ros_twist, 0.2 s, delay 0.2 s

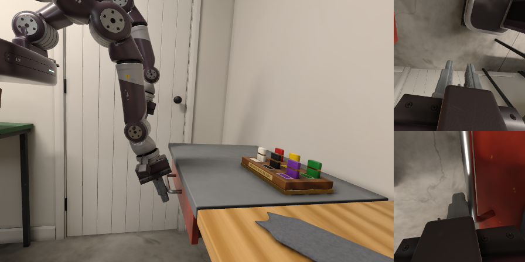R 512 -79 696, 39 0 -92, 92 0 39, 0. L 412 169 873, -22 0 -98, -98 -1 22, 24. Base. Camera 444 -667 978, 25 96 -12, 97 -25 7

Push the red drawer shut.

right_twist: {linear: {x: 0.000, y: 0.000, z: 0.000}, angular: {x: 0.00, y: 0.00, z: 0.00}}
right_gripper: {position: 0.000}
left_twist: {linear: {x: -0.002, y: 0.001, z: 0.001}, angular: {x: 0.00, y: 0.00, z: 0.00}}
left_gripper: {position: 0.024}
cmd_vel: {linear: {x: 0.000, y: 0.000}, angular: {z: 0.00}}
